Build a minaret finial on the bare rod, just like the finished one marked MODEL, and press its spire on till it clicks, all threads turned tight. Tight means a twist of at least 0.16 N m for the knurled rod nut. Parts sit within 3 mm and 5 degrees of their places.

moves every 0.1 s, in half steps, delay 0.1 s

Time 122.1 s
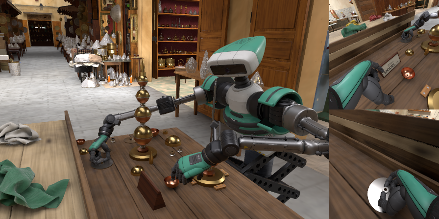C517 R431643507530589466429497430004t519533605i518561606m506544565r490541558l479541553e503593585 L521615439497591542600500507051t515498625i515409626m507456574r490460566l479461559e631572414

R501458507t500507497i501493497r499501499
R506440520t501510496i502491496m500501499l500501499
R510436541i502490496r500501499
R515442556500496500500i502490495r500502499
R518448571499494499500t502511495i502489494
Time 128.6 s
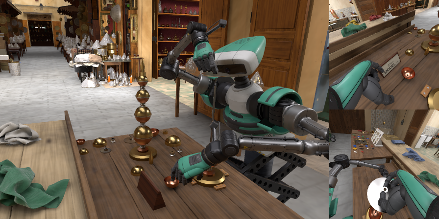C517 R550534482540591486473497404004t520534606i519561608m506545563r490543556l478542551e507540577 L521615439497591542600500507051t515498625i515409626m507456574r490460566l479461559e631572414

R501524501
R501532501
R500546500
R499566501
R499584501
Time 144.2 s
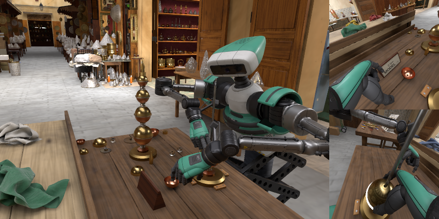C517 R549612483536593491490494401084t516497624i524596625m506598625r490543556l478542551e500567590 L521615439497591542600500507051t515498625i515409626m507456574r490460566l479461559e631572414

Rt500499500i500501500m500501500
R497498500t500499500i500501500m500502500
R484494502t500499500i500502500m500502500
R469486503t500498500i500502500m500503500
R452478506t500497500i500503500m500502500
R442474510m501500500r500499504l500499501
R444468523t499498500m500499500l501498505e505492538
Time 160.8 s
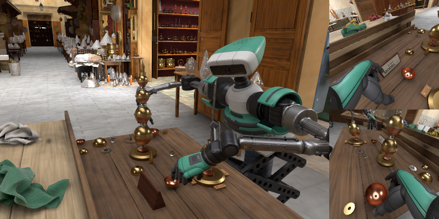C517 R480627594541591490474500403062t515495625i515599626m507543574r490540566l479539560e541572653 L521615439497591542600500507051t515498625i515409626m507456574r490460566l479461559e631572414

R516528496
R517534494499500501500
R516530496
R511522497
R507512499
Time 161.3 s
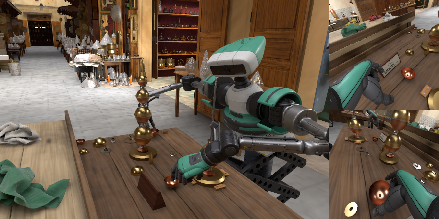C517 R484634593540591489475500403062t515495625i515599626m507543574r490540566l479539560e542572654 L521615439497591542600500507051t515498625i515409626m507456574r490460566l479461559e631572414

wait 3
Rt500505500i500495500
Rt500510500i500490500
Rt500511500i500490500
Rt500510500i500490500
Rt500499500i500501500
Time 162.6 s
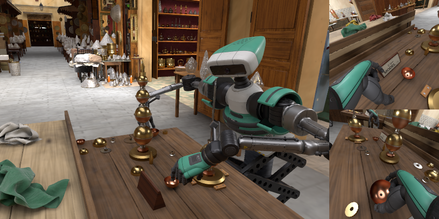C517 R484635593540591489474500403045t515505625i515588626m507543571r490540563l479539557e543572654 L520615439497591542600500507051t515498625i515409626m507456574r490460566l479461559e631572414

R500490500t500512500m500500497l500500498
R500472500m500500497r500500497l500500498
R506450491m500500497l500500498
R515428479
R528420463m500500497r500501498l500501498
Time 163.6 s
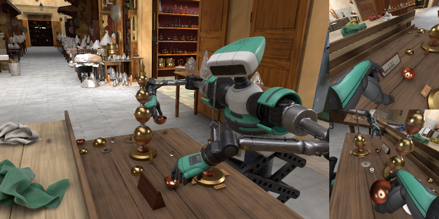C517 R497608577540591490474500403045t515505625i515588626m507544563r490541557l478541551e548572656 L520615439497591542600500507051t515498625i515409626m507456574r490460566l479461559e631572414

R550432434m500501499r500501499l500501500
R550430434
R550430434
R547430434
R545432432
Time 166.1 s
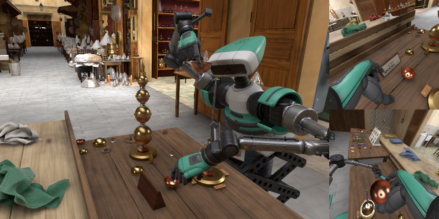C517 R535524486540591490474501403046t516505625i515588626m507545562r490543556l478542551e514527586 L521615439497591542600500507051t515498625i515409626m507456574r490460566l479461559e631572414

hold
hold
R516500496
R534502491
R551502488
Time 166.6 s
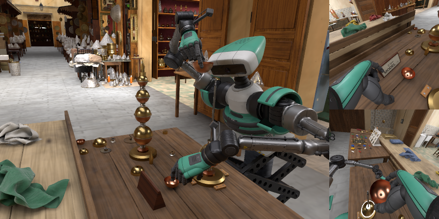C517 R538524485540591489474500403046t516505625i515588626m507545562r489543556l478542551e514526586 L520615439497591542600500507051t515498625i515409626m507456574r490460566l479461559e631572414

R556504485
R547508487
R530514493
R514516497
R506522500e497502509
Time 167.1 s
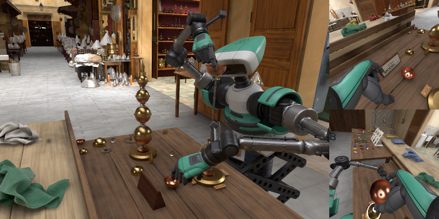C517 R549527482539591489474500403046t516505625i515588626m507545562r489543556l478542551e516524584 L521615439497591542600500507051t515498625i515409626m507456574r490460566l479461559e631572414

R501526501
R500530503
R500550500
R499570499
R500586500t499512500e482528521
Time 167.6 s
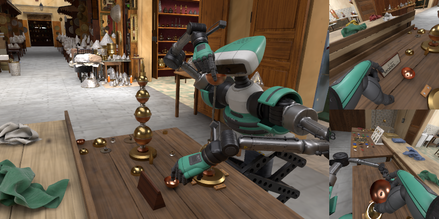C517 R549539482540591489474500403046t516505625i515588626m507545562r489543556l478542551e513529587 L521615439497591542600500507051t515498625i515409626m507456574r490460566l479461559e631572414

R501596501e483528523
R500600503e483530520
R499600501e483530514
R500602500e485530507
R500600500e486528509
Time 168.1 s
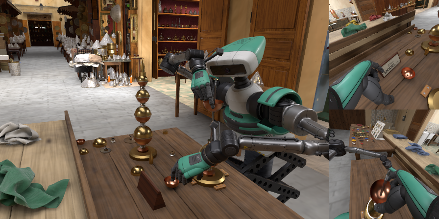C517 R549563482540591489474500403046t515505625i515588626m507545562r489543556l478542551e509535591 L520615439497591542600500507051t515498625i515409626m507456574r490460566l479461559e631572414

R500600500e487528502
R500594500e487526502
R501578501e490522499
R501558501e494512500
R500538500t502512500e494512500
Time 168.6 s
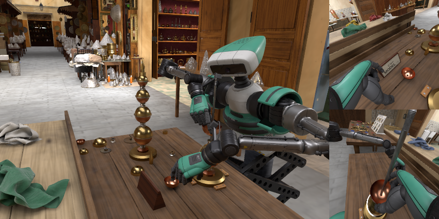C517 R549589483540591489474500403046t515506625i515588626m507545562r489543556l478542551e505543592 L521615439497591542600500507051t515498625i515409626m507456574r490460566l479461559e631572414

R500522500e497508497
Re499504499
R501500501
R501500501
hold
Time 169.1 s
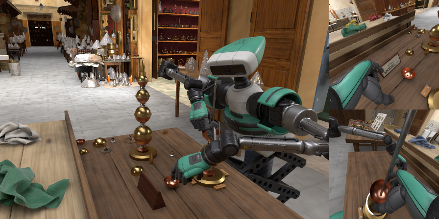C517 R549592483540591489474500403046t516505625i515587626m507545562r489543556l478542551e505544591 L521615439497591542600500507051t515498625i515409626m507456574r490460566l479461559e631572414

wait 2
Rt500511500i500490500
Rt500505501i500497501m500500502
R500500500t500494501i500505501m500499505r500500502l501499501
Rt500487499i500514499m500500507r500499504l500499501
Rt499486498i500516497m500499509r501498507l501497505
Rt499488497m500499507r500499504l500498504
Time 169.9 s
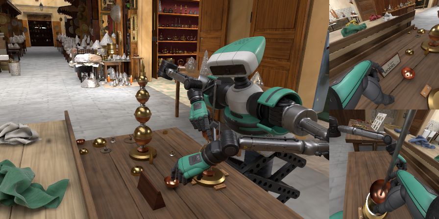C517 R549592483540591489474500403059t516497625i515598626m507544568r490542559l478541552e505544591 L520615439497591542600500507051t515498625i515409626m507456574r490460566l479461559e631572414

hold
Rr500500502l500500502
Rt500499500
Rr500500502l501500502
R487494504t500511502i500488502r500499502l501500503
R461486512t500516501i500483499r500499502
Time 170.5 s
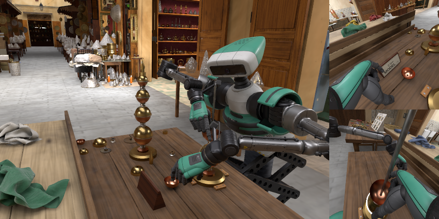C517 R549592483540591489474500403072t515487623i515606623m507543574r490541564l478539557e505544591 L521615439497591542600500507051t515498625i515409626m507456574r490460566l479461559e631572414

R441476523t500512501i500484495
R441470537t500508498i500487487
R454460553t500508493i501488485e509508565
R468452572t500512484i501489489e518504579
R478444588t500510484i501490495e525508589
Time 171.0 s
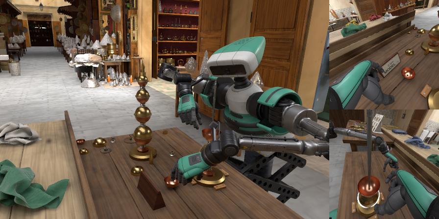C517 R536586490540591489474500403040t516506622i516580612m507543574r490540566l479539560e505548603 L520615439497591542600500507051t515498625i515409626m507456574r490460566l479461559e631572414

R482444595500500500500t500509489i500497499e530514586
R478446596t501509497i500498500e536518589
R470452596t500503500i500496499m500500499r500500499l500500499e538524579
R461460597501498499500t500499500i500498500m499500500r500501500l500500499e540526573
R451468595t500502499i500498500r500501500l501500500e540528565
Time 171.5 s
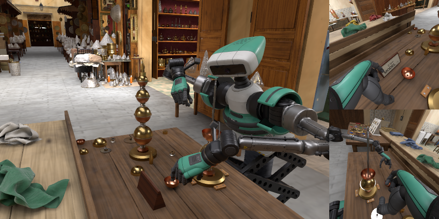C517 R530571515540591488473499404021t516521607i517571607m507543574r490540566l479539560e514552626 L520615439497591542600500507051t515498625i515409626m507456574r490460566l479461559e631572414

R444474594t501503499m500500501r500500501l500500501e542526558
R437484592t501504499e536528546
R430490588501500499500t501503499i501496499m501500500r500500499l500500499e533526538
R427496586t500508498i501492497m500500497r500500497l501500497e529520531
R426502584t500501500i500501500m500501500r500499500l501500500e523516522
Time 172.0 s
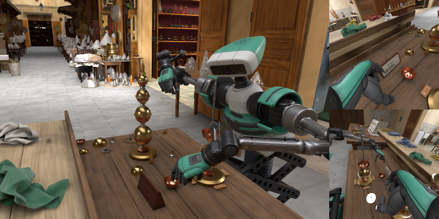C517 R512565542541590487473498404016t517524606i517567607m507543574r490541566l479539559e526561642 L520615439497591542600500507051t515498625i515409626m507456574r490460566l479461559e631572414

R423506581500498500500m500500501r500500501l500500501
R422518577i499505502m500500502
R420532573501500499500
R421546566
R426560556
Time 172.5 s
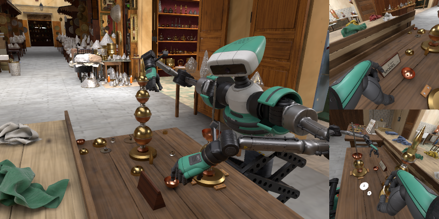C517 R494569560542590487474498403016t517525606i517569608m506543574r490540566l479539560e529564645 L521615439497591542600500507051t515498625i515409626m507456574r490460566l479461559e631572414

R431574544500500500500
R437584533
R442592525
R446596517
R449598515e480506486
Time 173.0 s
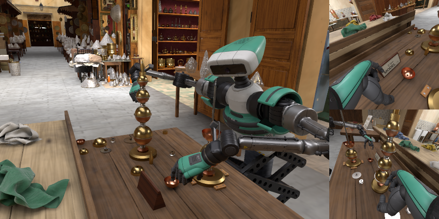C517 R474592572543589487474498403016t517525606i517569608m506543574r490540566l479539560e527568644 L520615439497591542600500507051t515498625i515409626m507456574r490460566l479461559e631572414

R451598513
R449598515499502501500
R451600513
R451596513
R452592512
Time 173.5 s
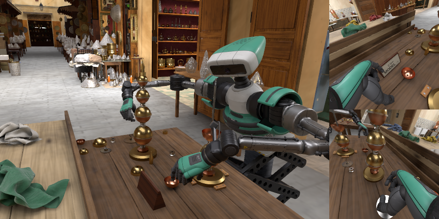C517 R462616575543589486474497404016t517525606i517569608m506543574r490540566l479539560e521570638 L521615439497591542600500507051t515498625i515409626m507456574r490460566l479461559e631572414

R459580510
R470558507e474514466
R482534504
R492512503
R499502501
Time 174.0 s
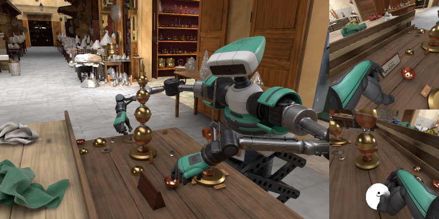C517 R452635578543589486474497404016t517525606i517569608m506543574r490540566l479539560e513576629 L520615439497591542600500507051t515498625i515409626m507456574r490460566l479461559e631572414

hold
hold
R506508497
R511520497
R516532496
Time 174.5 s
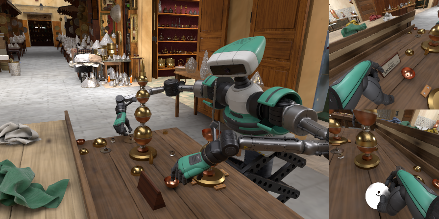C517 R453637577543589486474497404016t517525606i517569608m506543574r490540566l479539560e513576629 L521615439497591542600500507051t515498625i515409626m507456574r490460566l479461559e631572414

R518538496499502499500
R516534496
R513524496501500499500
R507512499
Rt500499501
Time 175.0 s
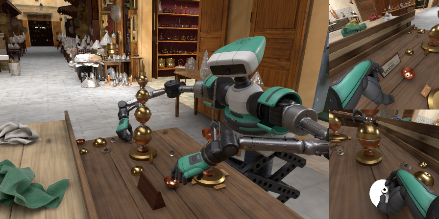C517 R456643576543589486473498404016t517525605i517569608m506543574r490540566l479539560e515578630 L521615439497591542600500507051t515498625i515409626m507456574r490460566l479461559e631572414

R503508500
Rt500498502
Rt500501502i500498500
Rt500507501i501492500
Ri500496500
Rt500504500i501497499m500500498r500500499l500500499
Rt500507498i501494497m500500497r500500497l501500497
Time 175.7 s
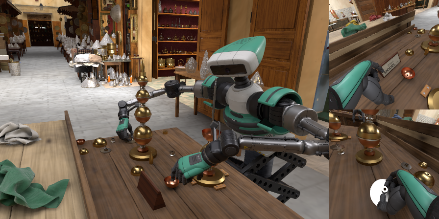C517 R456643577543589486473498404009t518530605i518564607m506543574r490540566l479539560e515578631 L521615439497591542600500507051t515498625i515409626m507456574r490460566l479461559e631572414

Rt501508498i502491496m500500497
Rt500508498m500500497r500500497l501501497
Rt500508498i501492497m500500497r500500497l501500498
Rt500508498m500500497r500500497l500500498
Rt500509498i501491497m500500497r500500497l500500498
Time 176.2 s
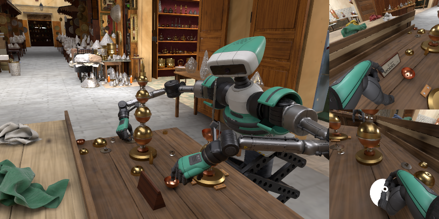C517 R456644576543589486473498404004t518533604i518561606m507543569r490540562l479540555e515578631 L521615439497591542600500507051t515498625i515409626m507456574r490460566l479461559e631572414

R501504499m500500497r500500497l500500498
R501494499m500500497l500501498
R504480499i502491496m500500497r500501498l500501498
R507458499r500501498
R513440498t501510496i502490495m500501498l500501499
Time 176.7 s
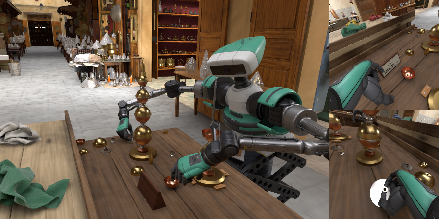C517 R456642576544589486473498404004t518534606i518561608m507543565r490540558l479540553e515578631 L520615439497591542600500507051t515498625i515409626m507456574r490460566l479461559e631572414

R525430494t501510495i501489494r499501499l500501499
R538428490500498500500t501511495m500501499
R549428487i502489494r499501499
R556428485499498499500
R561430484499496499500
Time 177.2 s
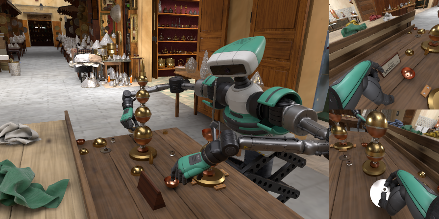C517 R464625574543589487474498403004t517534606i518561608m507545563r490542557l478542551e522573640 L520615439497591542600500507051t515498625i515409626m507456574r490460566l479461559e631572414

R562430485
R563430484500496500500
R562430482
R561430481499498499500
R561430481499496499500
